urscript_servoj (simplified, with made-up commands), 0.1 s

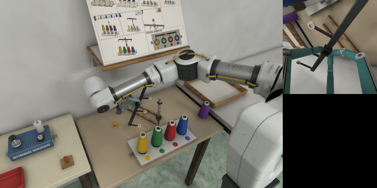R joints 86 -20 -109 62 75 -116 41, 573 83 150, 18 -71 -69, 79 52 -33, 11, tips 0 -25 198, 4 3 199, -3 4 198. Torso joints 346. Camera -61 409 787, 68 -38 -63, -48 -88 2
servoj([1.4947, -0.3458, -1.9108, 1.0887, 1.3129, -2.0170, 0.7080])
rq_move(239)
set_thumb([0.000, -0.025, 0.198])
set_index([0.004, 0.003, 0.199])
set_middle([-0.003, 0.004, 0.198])
set_torso([0.346])

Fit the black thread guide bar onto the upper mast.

servoj([1.7010, -0.3519, -2.0003, 1.2794, 1.5979, -2.0419, 0.9437])
rq_move(213)
set_thumb([0.000, 0.000, 0.189])
set_index([-0.027, -0.016, 0.180])
set_middle([0.027, -0.015, 0.181])
